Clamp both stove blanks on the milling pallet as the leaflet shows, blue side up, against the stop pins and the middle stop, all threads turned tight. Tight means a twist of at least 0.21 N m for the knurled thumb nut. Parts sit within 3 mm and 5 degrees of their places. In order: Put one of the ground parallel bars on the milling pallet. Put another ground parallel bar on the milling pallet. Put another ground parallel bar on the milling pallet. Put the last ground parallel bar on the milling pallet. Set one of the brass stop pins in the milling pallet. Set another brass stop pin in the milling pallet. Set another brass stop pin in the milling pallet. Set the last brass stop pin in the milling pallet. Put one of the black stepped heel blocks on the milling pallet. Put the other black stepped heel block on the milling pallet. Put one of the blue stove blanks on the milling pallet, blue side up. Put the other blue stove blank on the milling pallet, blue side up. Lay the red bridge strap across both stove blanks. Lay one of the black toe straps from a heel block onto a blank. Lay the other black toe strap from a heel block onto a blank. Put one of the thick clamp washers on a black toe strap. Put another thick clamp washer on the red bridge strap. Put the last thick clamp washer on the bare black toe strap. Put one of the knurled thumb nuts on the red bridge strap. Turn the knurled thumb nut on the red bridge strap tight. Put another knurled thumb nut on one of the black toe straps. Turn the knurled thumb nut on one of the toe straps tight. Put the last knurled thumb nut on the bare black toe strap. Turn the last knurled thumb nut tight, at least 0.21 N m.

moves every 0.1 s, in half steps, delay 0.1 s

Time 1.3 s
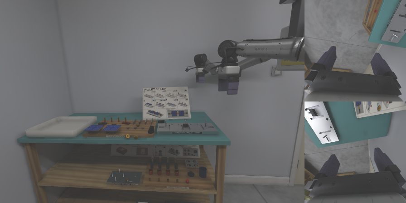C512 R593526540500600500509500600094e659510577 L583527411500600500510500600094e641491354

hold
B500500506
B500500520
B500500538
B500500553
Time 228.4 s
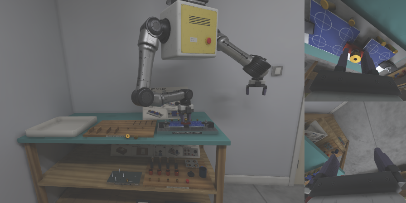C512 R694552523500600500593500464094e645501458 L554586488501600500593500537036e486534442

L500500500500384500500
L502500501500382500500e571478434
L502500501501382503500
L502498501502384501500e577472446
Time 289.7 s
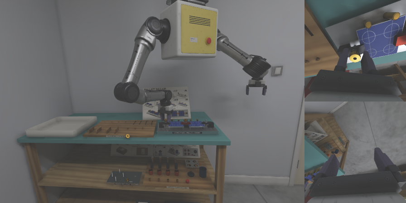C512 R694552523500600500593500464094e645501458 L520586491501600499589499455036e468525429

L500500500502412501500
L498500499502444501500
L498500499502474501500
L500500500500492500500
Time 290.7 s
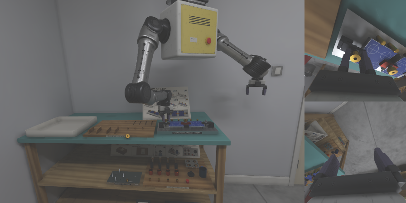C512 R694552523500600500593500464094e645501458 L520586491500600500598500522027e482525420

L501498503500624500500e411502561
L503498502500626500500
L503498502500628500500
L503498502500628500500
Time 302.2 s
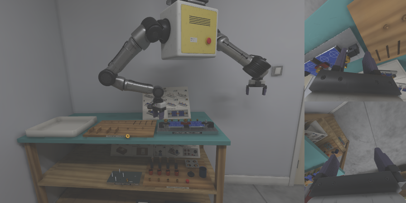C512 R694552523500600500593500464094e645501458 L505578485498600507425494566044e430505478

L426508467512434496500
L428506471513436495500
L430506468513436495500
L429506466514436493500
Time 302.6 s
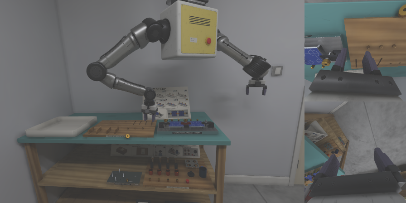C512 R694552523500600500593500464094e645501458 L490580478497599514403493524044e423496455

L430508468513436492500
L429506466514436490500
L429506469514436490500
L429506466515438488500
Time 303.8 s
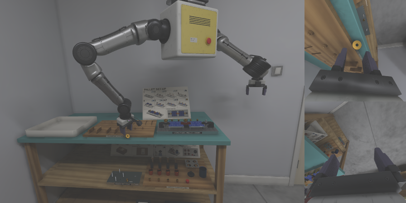C512 R694552523500600500593500464094e645501458 L454592462492594532436519426044e421477428

hold
hold
L500500500
hold
hold
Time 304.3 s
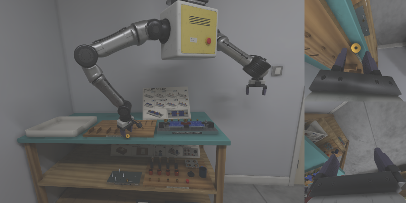C512 R694552523500600500593500464094e645501458 L454594462491594532436519426044e421480428

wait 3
L499502502501498498500
L499506502503496495500
L498510503504494491500
L496510502504492491500
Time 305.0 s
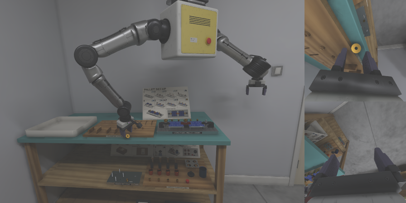C512 R694552523500600500593500464094e645501458 L454595463493594533438522425044e421480428

L495510504503494492500
L498512503
L498512506
L499512504
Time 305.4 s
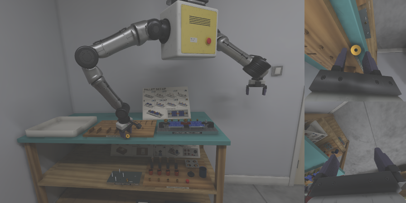C512 R694552523500600500593500464094e645501458 L454597464496594534441525423044e422481428

L499510504
L499510504500500500460
L499508504500500500460
L501506503500500500460
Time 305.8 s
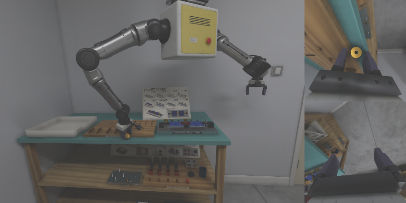C512 R694552523500600500593500464094e645501458 L453599464496594534441525423044e422483429

hold
L500502500500500500460
Le498500506
L500500500
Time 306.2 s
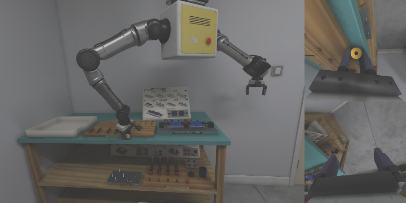C512 R694552523500600500593500464094e645501458 L454600465496594534441526423027e423484430

hold
hold
L500480500
L500456500
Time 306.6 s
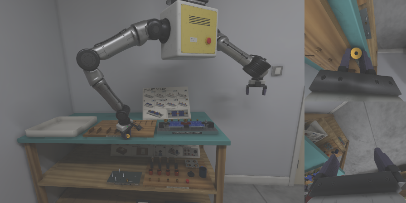C512 R694552523500600500593500464094e645501458 L454600465496594534441526423027e422484430

L502424501
L513406502
L550414507493502493500
L589436514487502487500
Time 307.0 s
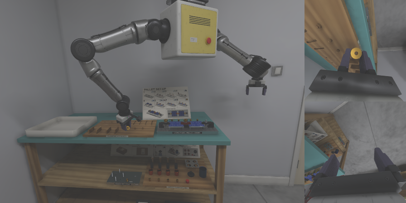C512 R694552523500600500593500464094e645501458 L455584465496594533441525423027e419473427

L621466521483502482500
L632488522479502481500
L637500522477504480500e514586551
L636500524479504481500e522594561
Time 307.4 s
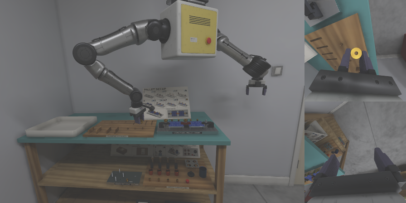C512 R694552523500600500593500464094e645501458 L480577469508597521443522421027e420477430

L635498521479502481500
L635498521479502481500
L634500523479504481500
L634498523478504483500
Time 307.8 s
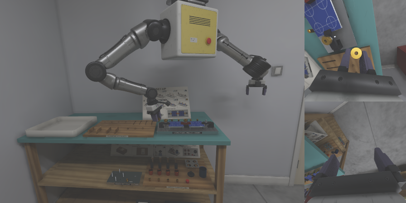C512 R694552523500600500593500464094e645501457 L507577473522597506444517419027e426497442

L634498523478502483500
L635498521478502483500
L634498520479502481500
L632496522479502481500
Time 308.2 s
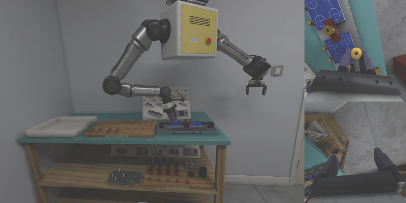C512 R694552523500600500593500464094e645501457 L535577477533594490444511418027e441516456

L632496522478502483500
L633496524478504483500
L634496523478504483500
L628496521478502483500
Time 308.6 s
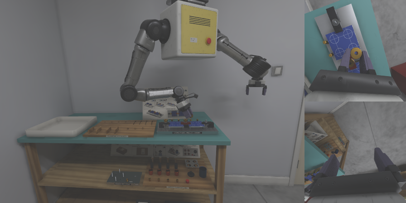C512 R694552523500600500593500464094e645501457 L563577482544586475443505418027e461529469

L618502519480502484500
L597510517483502486500
L561524510
L524534504
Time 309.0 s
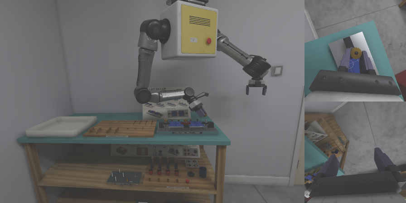C512 R695552523500600500593500464094e645501457 L586578485552577463442500419027e482535478

L502526501
L497512501
hold
hold
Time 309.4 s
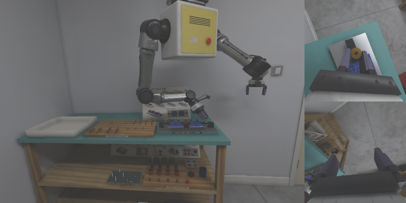C512 R694552523500600500593500464094e645501457 L587582486552577463442500418027e485536479

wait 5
L500500500498500499500
L500502500
L500506500
L500508500
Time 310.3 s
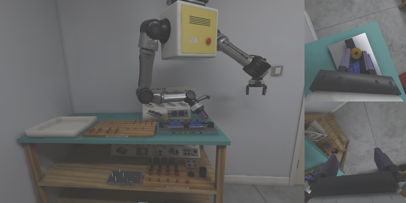C512 R694552523500600500593500464094e645501458 L587582485552577463442500418027e485536479

L500510500
L500510500
L500510500
L501510498
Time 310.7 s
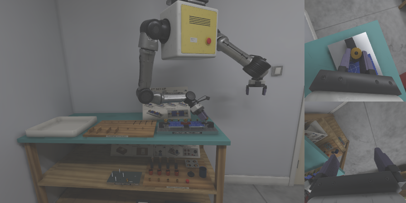C512 R694552523500600500593500464094e645501458 L587584486552577463442500418027e485536479

L501508498
hold
hold
hold
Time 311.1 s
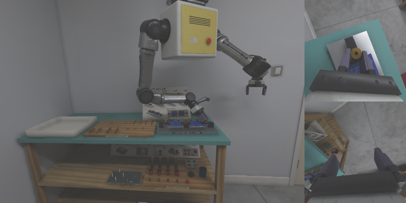C512 R694552523500600500593500464094e645501458 L587586486552577463442500418027e486536478

L501500498499500497511
hold
L501500498500500500500
hold
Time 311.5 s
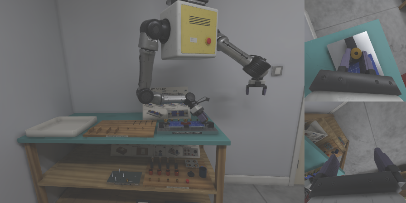C512 R694552523500600500593500464094e645501458 L587586486553576463442500418032e486536478

hold
hold
L501498498506502509500
L501498498516502523500
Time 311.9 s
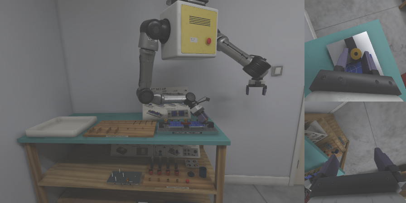C512 R694552523500600500593500464094e645501458 L587586485552577463442500418038e486536478

L504498498525500534500
L504498498529498539500
L504498498528500541500
L504498501528500541500
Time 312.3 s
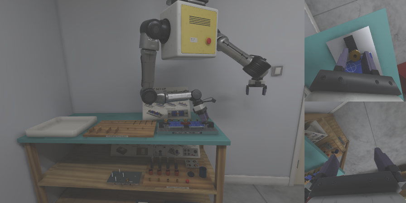C512 R694552523500600500593500464094e645501458 L587585485532592478442500418038e491536479

L504500501530500542500
L504500498528500541500
L501500498521476533497
L500500500509434518500
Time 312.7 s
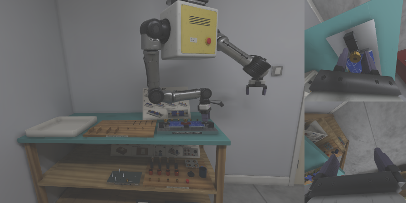C512 R694552523500600500593500464094e645501457 L588585485505600497443500418038e503537480

L499500497501402506500
L498502499500390500500
L500500500500390500500e519500421
L500500500500390500500
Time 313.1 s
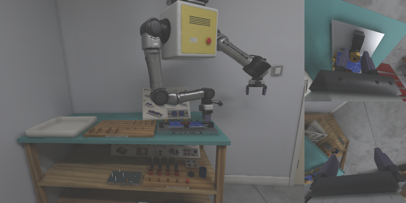C512 R694552523500600500593500464094e645501458 L588585485501600500508500400035e508538466

L500500500500390500500
L500500500500390500500
L500500500500390500500e532484430
L502500501500388500500
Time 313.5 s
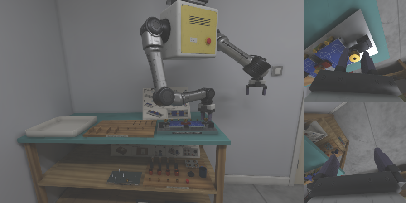C512 R694552523500600500593500464094e645501458 L588585485501600500576499435035e514536450

L500500500500390500500
L501500498500390500500
L500500500500388500500e545470444
L500500500500388500500
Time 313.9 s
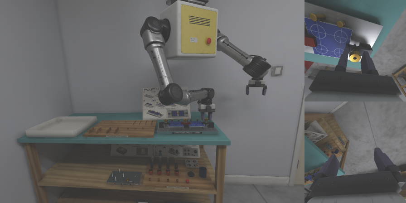C512 R694552523500600500593500464094e645501458 L588585485501600500600499508035e522531437

L500498500500390500500
L503498499500390500500e553462456
L500500500500404500465
L499500502500432500500
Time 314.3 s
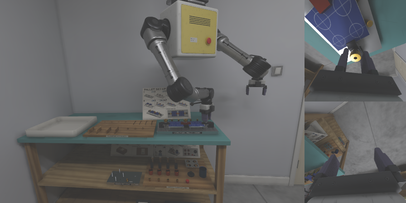C512 R694552523500600500593500464094e645501458 L588585485501600500565500576035e532524426

L500500500500462500500
L502500501500484500500
L500500500
hold
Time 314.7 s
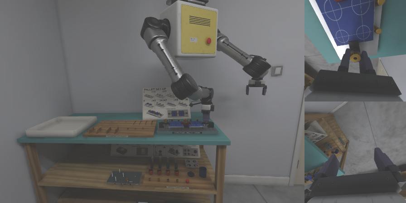C512 R694552523500600500593500464094e645501458 L588585485501600500544500590027e537520423

hold
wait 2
L500500500501548503500
L498500499501594503500e452538535
L499500502501618503500
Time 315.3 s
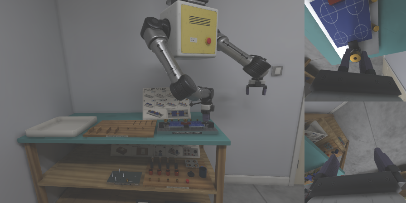C512 R694552523500600500593500464094e645501458 L588585485500600500562500578026e536521424

L499500502499620502500
L499500502500620500500e445540557
L500500500500620500500
L502500501500620500500
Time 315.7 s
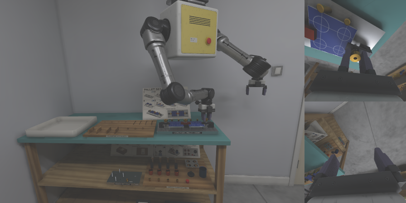C512 R694552523500600500593500464094e645501458 L588585485500600500600500506026e524530434

L502500501500620500500e453526574
L502500501500620500500
L502500501500622500500
L502500501500620500500
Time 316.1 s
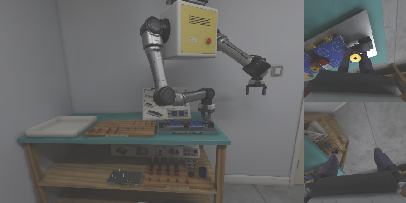C512 R694552523500600500593500464094e645501458 L587585485500600500570500429026e515535448

L503500499500620500500e470510588
L503500499500620500500
L503500499498620499500
L504500498498620499500
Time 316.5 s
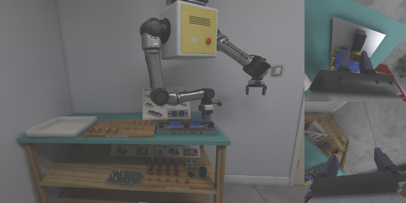C512 R694552523500600500593500464094e645501458 L587585485500600500492500400026e508538465

L504500498500612500510
L502500497500574500500
L502500497
hold
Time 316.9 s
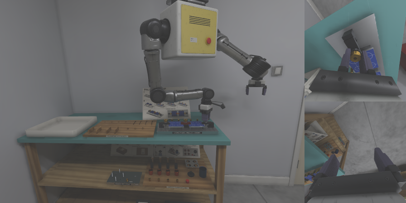C512 R694552523500600500593500464094e645501458 L588585485500600500434500425028e506536481

hold
hold
L502500501500492500500
L502500501500450500500
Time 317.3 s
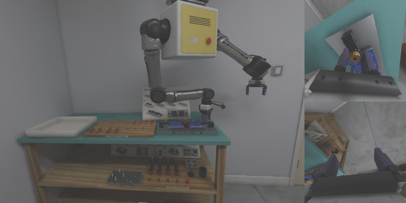C512 R694552523500600500593500464094e645501458 L588585485500600500435500424036e506536481

L500500500500404500500
L499500497500380500500
L498500499500374500500e518504413
L500500500502374501500
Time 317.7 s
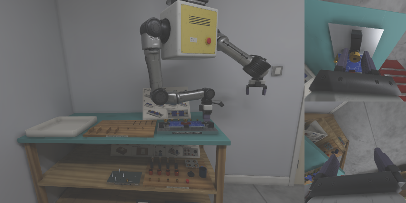C512 R694552523500600500593500464094e645501458 L588585485500600500494500400036e508537469

L500500500502374501500
L501500498502374501500
L500500500500374500500
L499500502500376500500e540478426
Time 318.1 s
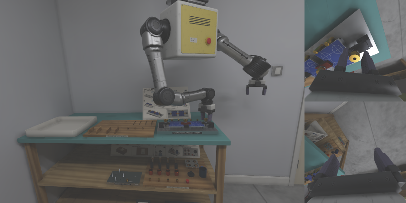C512 R694552523500600500593500464094e645501457 L588585485500600500574500433036e514536451

L500500500502374501500
L500500500502374501500
L501500498502374501500e552464436
L499498502502376501500
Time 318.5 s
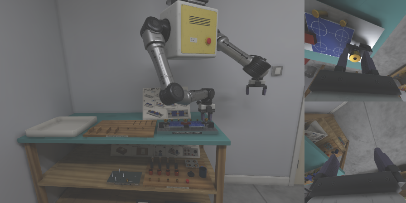C512 R694552522500600500593500464094e645501458 L588586485500600499599500516036e523531436

L501498503502380501463
L501500498502408501500e543468464
L501500498502442501500
L497500501500474500500
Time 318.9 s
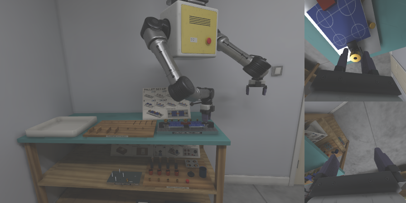C512 R695552522500600500593500464094e645501458 L588586485499600500562501578033e534523426

hold
hold
L500500500500500500500
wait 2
L500498500500544500500
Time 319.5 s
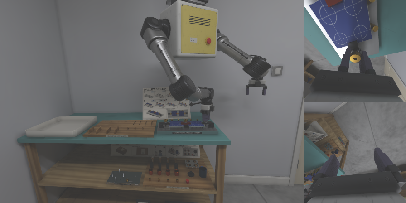C512 R694552523500600500593500464094e645501457 L588586485500600500556500583026e535522425

L500498500500590500500e454532532
L500498500501612498500
L500498500500614500500
L500498500500614500500e448536556
